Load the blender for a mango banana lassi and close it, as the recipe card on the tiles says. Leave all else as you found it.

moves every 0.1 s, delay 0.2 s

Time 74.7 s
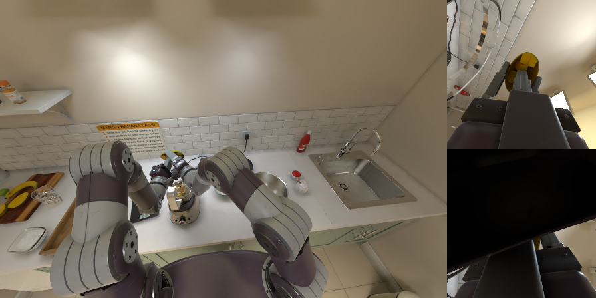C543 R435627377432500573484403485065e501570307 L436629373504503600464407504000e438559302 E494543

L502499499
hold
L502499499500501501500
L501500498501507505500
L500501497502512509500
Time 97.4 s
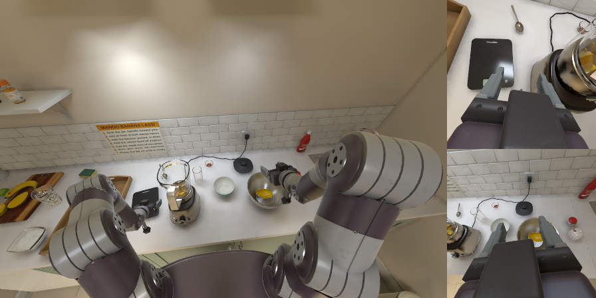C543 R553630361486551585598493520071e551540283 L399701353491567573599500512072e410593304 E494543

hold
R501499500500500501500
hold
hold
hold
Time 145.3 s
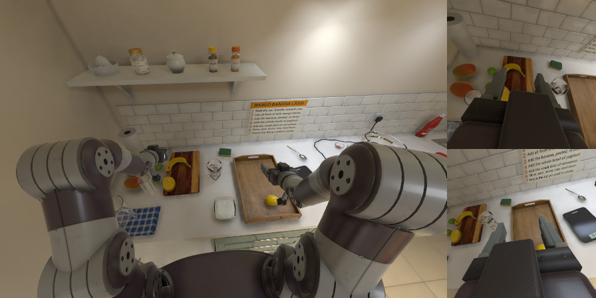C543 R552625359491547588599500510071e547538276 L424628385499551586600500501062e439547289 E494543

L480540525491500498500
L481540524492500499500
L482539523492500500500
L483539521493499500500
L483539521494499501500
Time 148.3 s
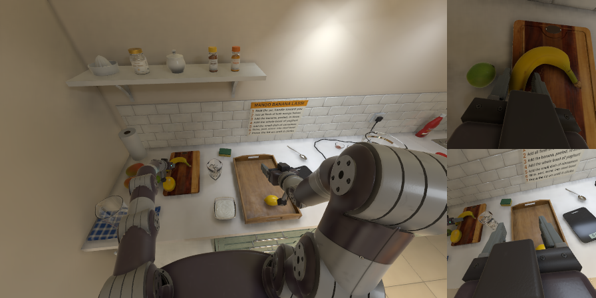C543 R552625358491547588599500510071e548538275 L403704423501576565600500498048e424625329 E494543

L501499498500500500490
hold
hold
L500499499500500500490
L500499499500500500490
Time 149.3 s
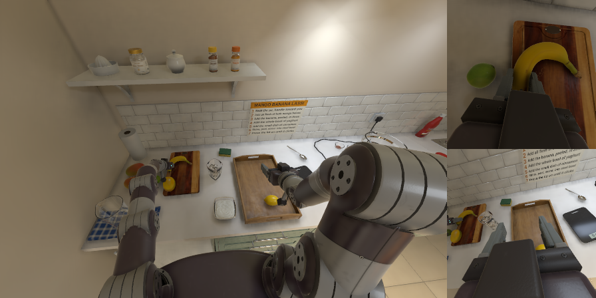C543 R552625358491547588599500510071e547538275 L403704423501575566600500498036e423625329 E494543

hold
R501497499 L500498498
R501492499e500493501 L500492498e500494500
R500485498e501485502 L500484499e501486500
R500478498e500480499 L501475499e501478500
R501473498e498477496 L501471498e500472501
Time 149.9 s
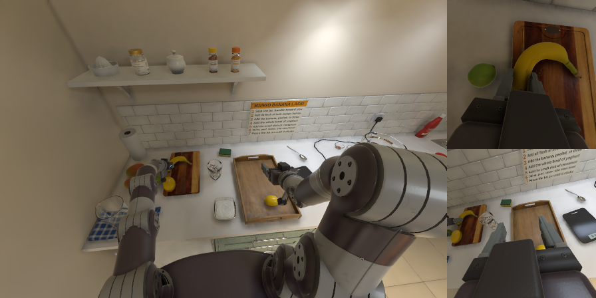C543 R552625358491547588599500510071e547539274 L403704423501576565600500498036e423625329 E494543

R501475498e499478499 L500473498e500475500
R501478498e500480500 L500476499e500479500
R500480499e500481501 L501479499e500481500
R500481499e501481502 L501479499e500482500
R501479499e501480502 L500478499e500481500
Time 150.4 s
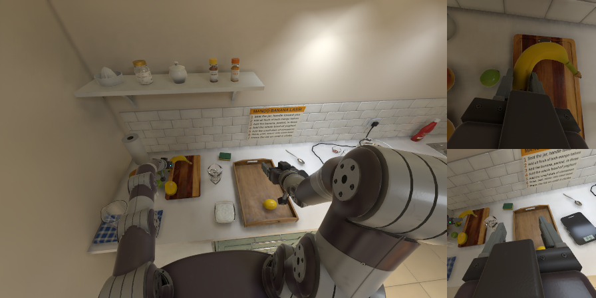C543 R552623358491547588599500510071e547538273 L403702423501576565600500498036e423623330 E494543

R501479499e501480502 L500478499e500481500
R501481498e501482502 L501480498e500482500
R501484498e501482505 L501482498e501485500
R501489499e503485509 L500487499501500500500e501492499
hold
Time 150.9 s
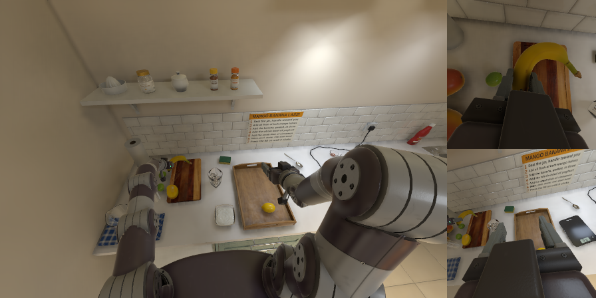C543 R552624358491547588599500510071e547538274 L404703423501576565600500498036e424623330 E494543

hold
R500499498
hold
hold
R491498501500502499496 L504490497501501492500
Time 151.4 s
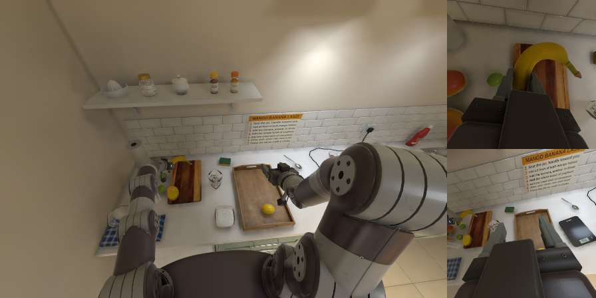C543 R552625358491547588599500510071e548538275 L403705423501576566600500498036e424625329 E494543

R480498504499503499493 L507482496501502485500
R475498504498503499500 L511480493500503483500
R475497504498503500497 L517482489499504482500
R476497503499503500500 L522483486499504482500
R477497503499503500497 L526485484499505483500
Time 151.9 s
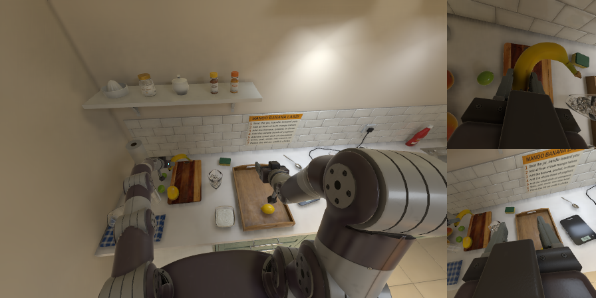C543 R544625360495549587600499506061e545538274 L407698422519573566598480495036e421621328 E494543

R477497502498502501500 L529486482499505483500
R477497502498502501497 L530486481499505482500
R476496502498502501500 L531486480499505482500
R475495502498502501497 L531486479499505482500
R476496501498503501500 L532486478500505482500
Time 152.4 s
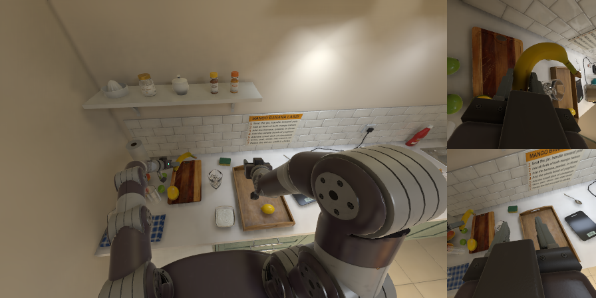C543 R530624363500551586600500500055e541538274 L421691413546564562586450488036e418612328 E494543

R476495501497503501497 L533485478500505482500
R475495500497502501500 L534484477500505482500
R474495500497502502497 L534485476500505482500
R474494500497503502500 L535485475500505482500
R474493500497503501500 L534484475500504482500
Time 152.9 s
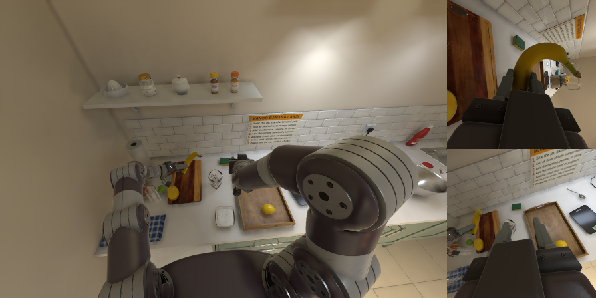C543 R516622364503556583600501495046e537537276 L439683403569545557564425482036e418606327 E494543

R472493499496503501500 L534484474500504481500
R471493498495503501500 L535484474501504481500
R470493498495503501500 L535483474501504482500
R469493498494504502500 L535483473501504482500
R467495499492504502500 L535483472500504482500
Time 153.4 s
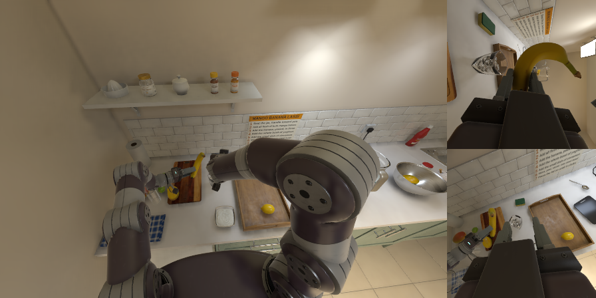C543 R500618364508562578599502488046e531537279 L457675390583519553534409478036e421604328 E494543

R465497500490504501500 L535482472500504481500
R463500500488504500500 L535482471501504481500
R463502500488504500500 L532483473501503483500
R477502500492502501500 L520489483500502489500
L508496492
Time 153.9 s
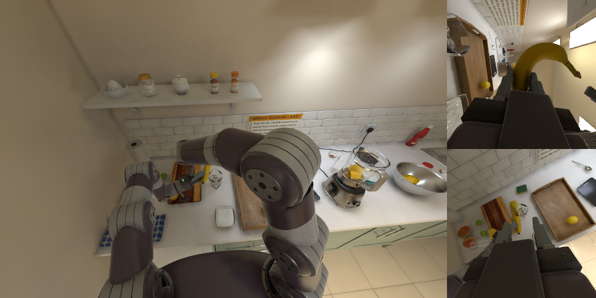C543 R480617364513576564598500480046e520541285 L475666376587490549502403476036e429606330 E494543

L503498496501501499500
hold
hold
hold
hold
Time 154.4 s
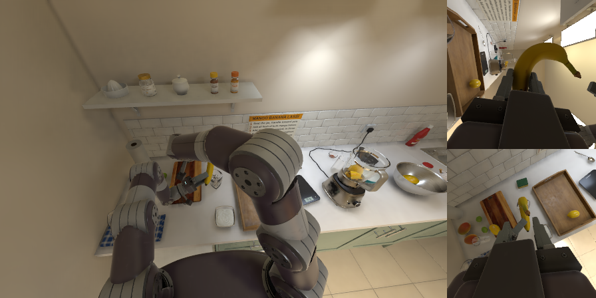C543 R476617364513579560598500479046e516544288 L478665373587484547495403476036e432607330 E494543

hold
R502500499 L501499499
hold
hold
hold
B500499500
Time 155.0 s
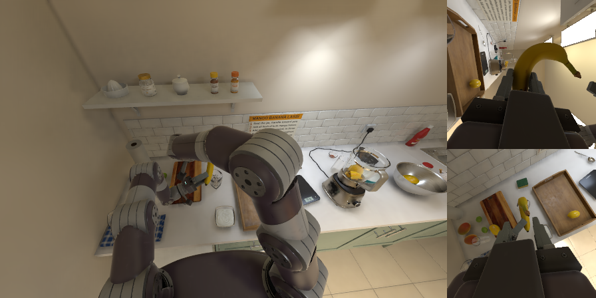C543 R476618365513579560598500479046e516544288 L478665373587484547495403476036e432607330 E494543

B500494500
B500486500
B500478500
R507498499 B500471500
B500464500
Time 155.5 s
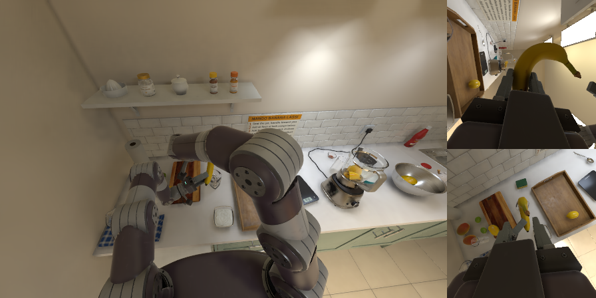C543 R477618365513579560598500479046e518543288 L479665373587484547495403476036e434607331 E494543

B501458500
B501453500
B500448500
B500442500
B500438499
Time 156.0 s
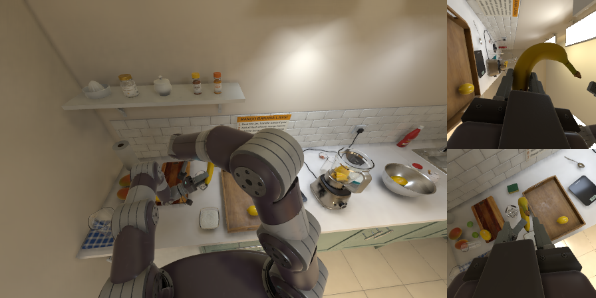C543 R477617365513579560598500479046e514543288 L478665373587484547495403476036e430607330 E494543

B500435499
B501432500
B501430500
B500429500
B500430500
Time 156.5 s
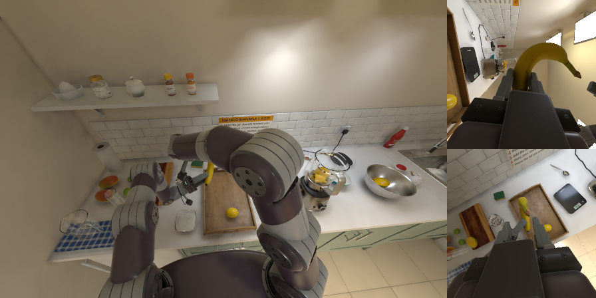C543 R477617365513579561598500479046e512543288 L478665373587484547495403476036e428607330 E494543

B501429500
B501431499
B500433499
B500435500
B501439500
